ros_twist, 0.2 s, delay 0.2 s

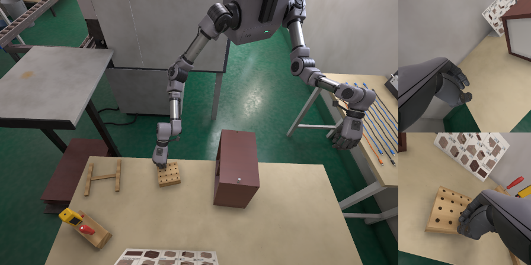R 346 -665 821, 1 0 -100, 83 -55 1, 7, tips 15 31 125, 21 53 126, 5 52 126, -11 40 66, -27 37 60. L 713 66 1113, 3 -2 -100, -76 65 -4, 16, tips 15 -31 124, 22 -62 125, 5 -62 125, -12 -63 122, -32 -64 110. Base. Camera 918 -746 1855, -54 28 -79, 42 91 3

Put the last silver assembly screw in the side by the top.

right_twist: {linear: {x: 0.000, y: 0.000, z: 0.000}, angular: {x: 0.00, y: 0.00, z: 0.00}}
right_gripper: {position: 0.000}
right_thumb: {thumb_x: 0.000, thumb_y: 0.000, thumb_z: 0.000}
right_index: {index_x: 0.000, index_y: 0.000, index_z: 0.000}
right_middle: {middle_x: 0.000, middle_y: 0.000, middle_z: 0.000}
right_ring: {ring_x: 0.000, ring_y: 0.003, ring_z: -0.006}
right_little: {little_x: 0.000, little_y: 0.001, little_z: -0.008}
left_twist: {linear: {x: 0.000, y: 0.000, z: 0.000}, angular: {x: 0.00, y: 0.00, z: 0.00}}
left_gripper: {position: 0.017}
left_thumb: {thumb_x: 0.000, thumb_y: 0.000, thumb_z: 0.000}
left_index: {index_x: 0.000, index_y: 0.000, index_z: 0.000}
left_middle: {middle_x: 0.000, middle_y: 0.000, middle_z: 0.000}
left_ring: {ring_x: 0.000, ring_y: 0.000, ring_z: 0.000}
left_little: {little_x: 0.000, little_y: 0.000, little_z: 0.000}
cmd_vel: {linear: {x: 0.000, y: 0.000}, angular: {z: 0.00}}
